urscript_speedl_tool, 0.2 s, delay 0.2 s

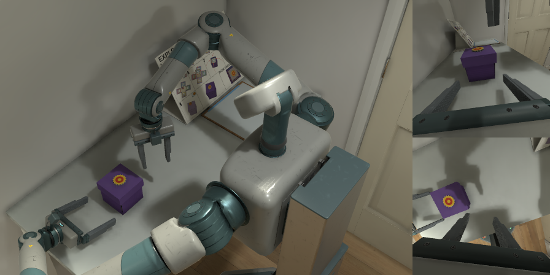R -170 1249 1068, 0 100 0, 94 0 35, 70. L -368 1389 965, 61 34 72, 77 0 -64, 128. Base. Camera 1431, 0 73 68, 100 0 0

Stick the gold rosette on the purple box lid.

halt
